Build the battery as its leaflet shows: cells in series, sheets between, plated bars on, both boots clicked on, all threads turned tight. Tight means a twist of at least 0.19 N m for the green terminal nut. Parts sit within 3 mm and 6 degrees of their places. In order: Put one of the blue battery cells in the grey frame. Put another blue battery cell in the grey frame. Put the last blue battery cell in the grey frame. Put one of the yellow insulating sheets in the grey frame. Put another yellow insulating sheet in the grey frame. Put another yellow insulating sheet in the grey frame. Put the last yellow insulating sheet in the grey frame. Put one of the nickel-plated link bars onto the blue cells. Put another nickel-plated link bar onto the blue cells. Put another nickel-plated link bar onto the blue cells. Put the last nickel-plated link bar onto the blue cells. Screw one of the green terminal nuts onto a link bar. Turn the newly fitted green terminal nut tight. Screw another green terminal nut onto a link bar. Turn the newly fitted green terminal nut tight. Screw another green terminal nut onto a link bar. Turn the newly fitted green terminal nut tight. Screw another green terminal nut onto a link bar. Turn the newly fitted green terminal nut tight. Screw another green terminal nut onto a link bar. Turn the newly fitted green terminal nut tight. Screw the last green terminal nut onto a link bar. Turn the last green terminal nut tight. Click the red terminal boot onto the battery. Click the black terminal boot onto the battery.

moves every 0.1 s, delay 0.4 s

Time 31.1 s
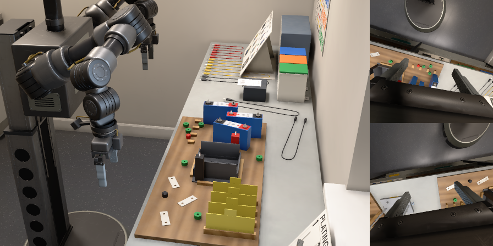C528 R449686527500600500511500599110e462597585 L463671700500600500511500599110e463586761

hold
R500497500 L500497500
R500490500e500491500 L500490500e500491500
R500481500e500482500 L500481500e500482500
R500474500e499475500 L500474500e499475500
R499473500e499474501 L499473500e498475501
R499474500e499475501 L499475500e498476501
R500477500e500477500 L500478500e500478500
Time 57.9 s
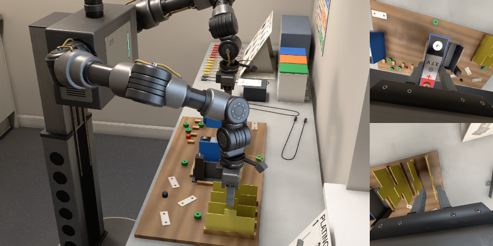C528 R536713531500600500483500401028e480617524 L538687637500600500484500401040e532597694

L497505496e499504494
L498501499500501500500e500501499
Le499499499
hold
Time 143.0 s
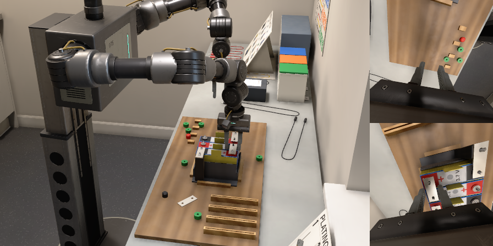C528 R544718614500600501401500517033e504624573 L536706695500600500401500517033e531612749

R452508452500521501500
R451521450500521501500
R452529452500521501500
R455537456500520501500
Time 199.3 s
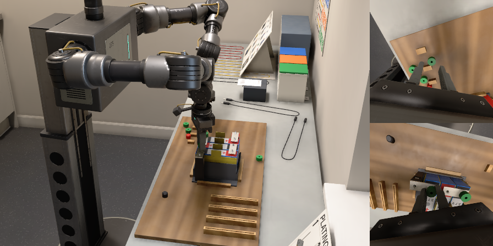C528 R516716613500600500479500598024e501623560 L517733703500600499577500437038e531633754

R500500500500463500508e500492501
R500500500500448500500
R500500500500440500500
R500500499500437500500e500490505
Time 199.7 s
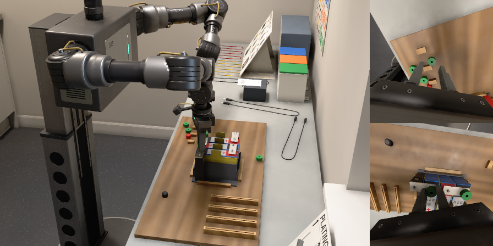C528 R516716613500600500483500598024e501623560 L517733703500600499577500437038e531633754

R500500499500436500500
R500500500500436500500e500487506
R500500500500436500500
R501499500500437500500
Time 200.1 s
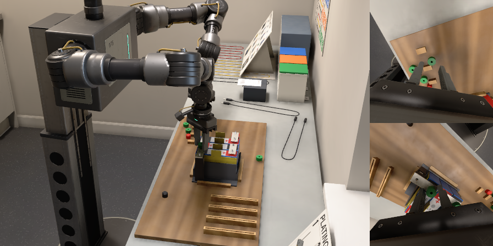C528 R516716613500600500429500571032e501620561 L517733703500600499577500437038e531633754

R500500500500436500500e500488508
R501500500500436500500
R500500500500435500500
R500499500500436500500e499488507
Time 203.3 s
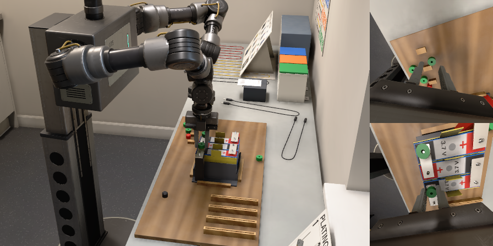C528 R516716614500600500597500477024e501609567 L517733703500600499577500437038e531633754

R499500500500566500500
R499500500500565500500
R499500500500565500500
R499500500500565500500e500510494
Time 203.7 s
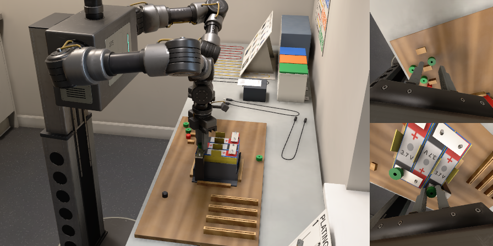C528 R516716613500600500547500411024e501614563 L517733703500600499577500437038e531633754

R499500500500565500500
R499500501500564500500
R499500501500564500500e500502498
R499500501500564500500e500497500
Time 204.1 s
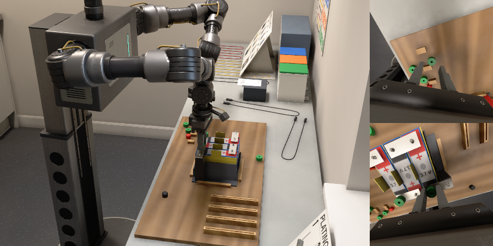C528 R516716613500600500462500408024e501619561 L517733703500600499577500437038e531633754

R499500501500565500500
R499500501500565500500e500502498
R499500501501565500500e500498501
R500500501501566500500
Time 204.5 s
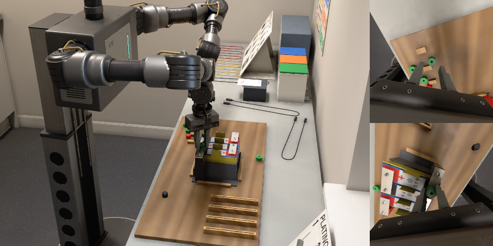C528 R516716613500600500405500469024e501622560 L517733703500600499577500437038e531633754

R500500501500564500500
R500500501500558500500e500509498
R500500501500551500500
R500500500500532500500
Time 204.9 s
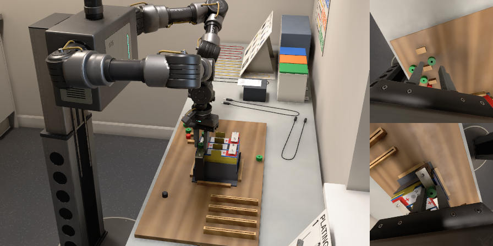C528 R515716613500600500415500552024e501622560 L517733703500600499577500437038e531633754

hold
R501500500
R501500500500500500500
hold
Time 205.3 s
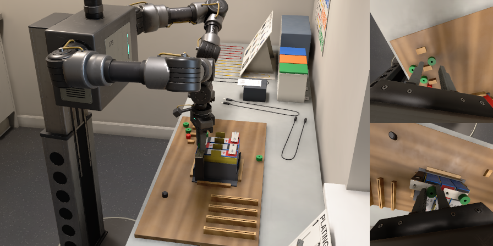C528 R515716613500600500476500597024e501624559 L517733703500600499577500437038e531633754

R501500500500490500510
R502500500500473499507
R501500499500455499500e500491503
R500500499500444500500
R500500499500438500500
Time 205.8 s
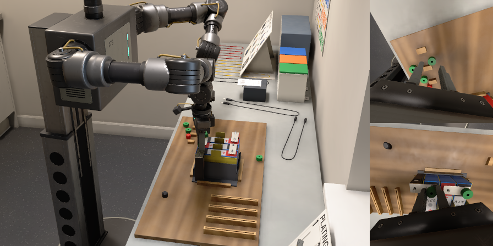C528 R515716613500600500488500599024e501625559 L517733703500600499577500437038e531633754

R500500500500436500500e500489505
R500499500500435500500
R500499500500434500500
R501499500500435500500e500488507
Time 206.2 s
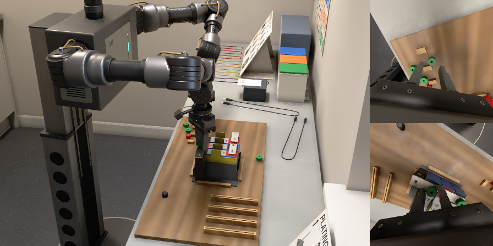C528 R516717613500600500442500581031e501622560 L517733703500600499577500437038e531633754

R500500500499436500500
R500500500500436500500
R500500500500435500500e499487505
R501500500500436500500
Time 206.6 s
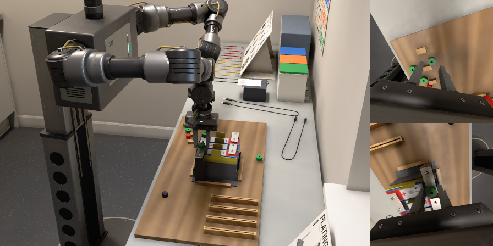C528 R516716613500600500400500509031e501618561 L517733703500600499577500437038e531633754

R500499501500435499500
R500499501500434500500e499486507
R500500500500435500500
R500500500500436500500
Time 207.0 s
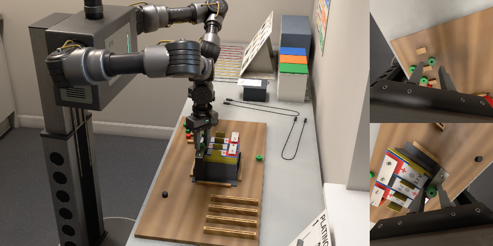C528 R516717613500600500428500430031e501614564 L517733703500600499577500437038e531633754

R500500501500436500500
R499500500500435500500e499487510
R500499500500435500500
R499499500500434500500e499495501
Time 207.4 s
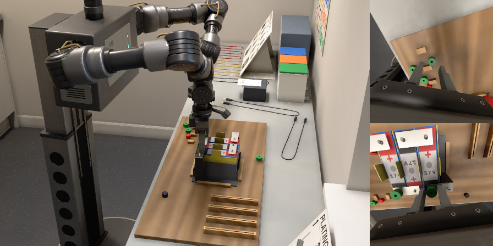C528 R516716613500600500507500400031e501609567 L517733703500600499577500437038e531633754

R499500500500434500500
R499500500500435500500e500504495
R500500499500436500500
R499500500500436500500e500501498
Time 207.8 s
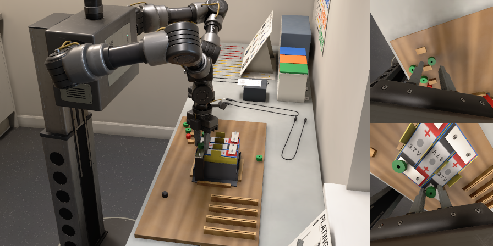C528 R516717613500600500580500439031e500605571 L517733703500600499577500437038e531633754

R499500500500435500500e500500500
R499500500500438500500
R500500499500444500500
R500500499500469500482
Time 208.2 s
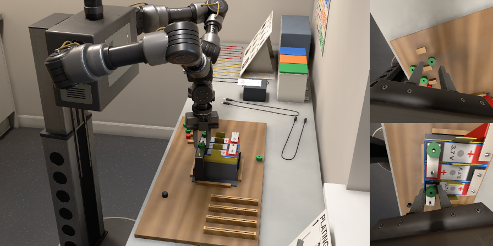C528 R516716613500600500598500521031e500605570 L517733703500600499577500437038e531633754

R500500501500505500500
R500500500500537500500
R500500501500555500500
R500500501500563500500
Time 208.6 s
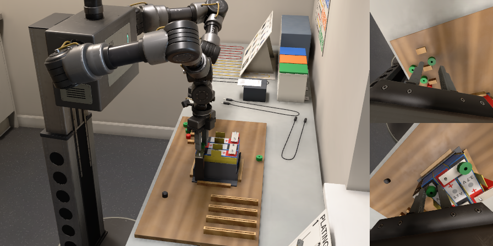C528 R516717613500600500551500586031e500604571 L517733703500600499577500437038e531633754

R500500501500565500500e501510491
R501500500501565500500
R501500500501565500500
R501500501500565500500
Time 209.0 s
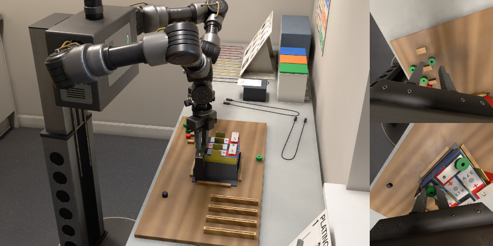C528 R516717613500600500575500566024e500606569 L517733703500600499577500437038e531633754

R501500501500565500500e501511494
R501500500501565500500
R502500500501565500500
R502500500501565500500e500511494
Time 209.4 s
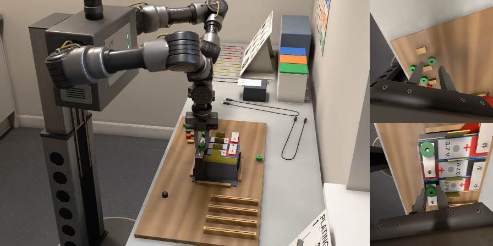C528 R516717613500600500599500487024e501611566 L517733703500600499577500437038e531633754

R502500500500565500500
R501500500500565500500
R501500500501566499500
R501500499501566499500
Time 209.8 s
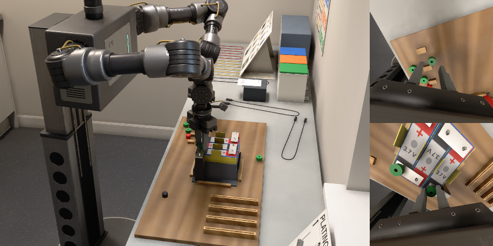C528 R516717613500600500554500416024e501615563 L517733703500600499577500437038e531633754

R501500499500565500500e500510496
R501500499500565500500e500502500
R501500499500565499500e500497501
R500500499500565499500
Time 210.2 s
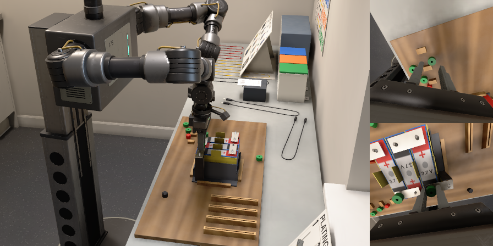C528 R516717613500600500471500404024e501620561 L517733703500600499577500437038e531633754

R500500499500564500500e499501497
R500500499500565500500e500497501
R500500499500565499500
R500500500500565499500e500502499
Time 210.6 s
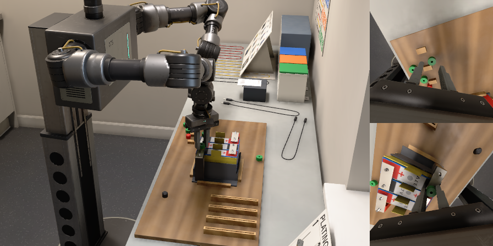C528 R516717613500600500408500461024e501622560 L517733703500600499577500437038e531633754

R499500500500565500500e500498502
R499500500500561500500
R499500500500556500500e500502500
R499500500500541500500
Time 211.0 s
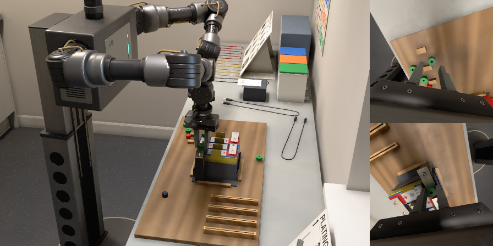C528 R516717613500600500410500544024e501622560 L517733703500600499577500437038e531632754

R499500500500522500500
hold
hold
hold
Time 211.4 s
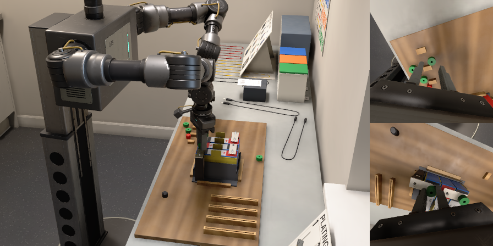C528 R516717613500600500471500596024e501623560 L517733703500600499577500437038e531633754

R498500500500482500510
R498500500500463500508
R498500500499446500500
R499499500499439500500e501487507
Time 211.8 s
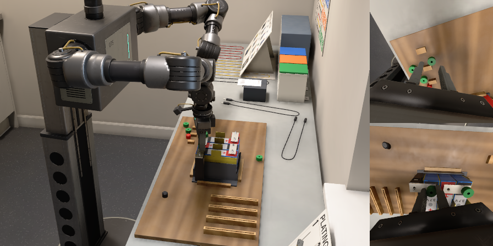C528 R516717613500600500490500599024e501623560 L517733703500600499577500437038e531633754

R500500500500436500500
R500500500500436500500
R500500500500435500500e500489506
R500499500500435500500
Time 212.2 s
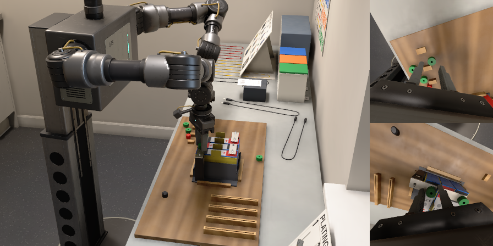C528 R515717613500600500452500588032e501622560 L517733703500600499577500437038e531633754

R501499500500435500500e499485506
R501500500500435500500
R500500500500435500500
R500500500500435500500e500489509
